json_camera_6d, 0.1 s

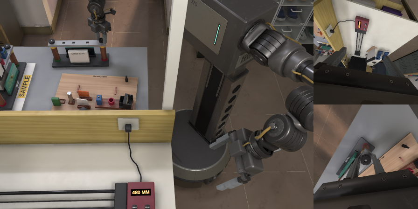R -283 -334 1542, -4 59 81, 81 49 -32, 36. L 168 167 822, -60 49 63, 5 81 -58, 110. Base. Camera 1226, 4 -58 -81
{"right": {"position": [-0.283, -0.334, 1.542], "rotation": [0.587, -0.640, 0.495, 0.809, 0.495, -0.319], "gripper": 0.036}, "left": {"position": [0.168, 0.167, 0.822], "rotation": [0.795, 0.320, 0.515, 0.049, 0.813, -0.581], "gripper": 0.110}, "base": [0.000, 0.000, 0.000]}

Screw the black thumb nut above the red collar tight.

{"right": {"position": [-0.284, -0.334, 1.542], "rotation": [0.061, -0.806, 0.589, 0.997, 0.072, -0.005], "gripper": 0.036}, "left": {"position": [0.168, 0.167, 0.822], "rotation": [0.795, 0.320, 0.515, 0.049, 0.813, -0.581], "gripper": 0.110}, "base": [0.000, 0.000, 0.000]}
